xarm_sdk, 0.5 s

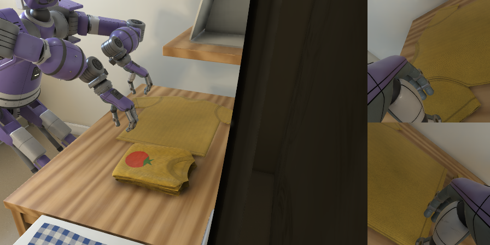R 522 -156 53, 0 0 -100, 100 0 0, 36, tips 15 21 124, 21 72 125, 4 72 125, -12 73 122. L 452 135 53, 0 0 -100, -91 -42 0, 35, tips 15 -22 124, 21 -72 125, 4 -72 126, -12 -73 122. Base. Camera 980 -996 592, -24 84 -49, 96 29 3
right.set_servo_cartesian([521.8, -155.8, 53.5, -180.0, 0.0, 89.9])
right.set_gripper_position(317)
right.move_thumb(15.1, 21.4, 124.4)
right.move_index(21.0, 72.2, 125.1)
right.move_middle(4.1, 72.1, 125.1)
right.move_ring(-12.4, 72.8, 121.7)
left.set_servo_cartesian([451.6, 135.0, 52.9, -180.0, -0.1, -65.1])
left.set_gripper_position(308)
left.move_thumb(14.8, -22.1, 124.0)
left.move_index(20.9, -71.8, 125.3)
left.move_middle(4.1, -72.0, 125.5)
left.move_ring(-12.4, -73.2, 121.7)
base.move(0.0, 0.0, 0.0)

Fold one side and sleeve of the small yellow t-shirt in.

right.set_servo_cartesian([521.8, -155.8, 47.5, -180.0, 0.0, 90.0])
right.set_gripper_position(315)
right.move_thumb(15.3, 22.1, 124.1)
right.move_index(21.0, 72.3, 125.1)
right.move_middle(4.1, 71.9, 125.2)
right.move_ring(-12.5, 73.3, 121.7)
left.set_servo_cartesian([451.5, 134.6, 47.2, -180.0, -0.1, -64.6])
left.set_gripper_position(310)
left.move_thumb(14.7, -21.8, 124.0)
left.move_index(20.9, -72.0, 125.4)
left.move_ring(-12.4, -73.1, 121.7)
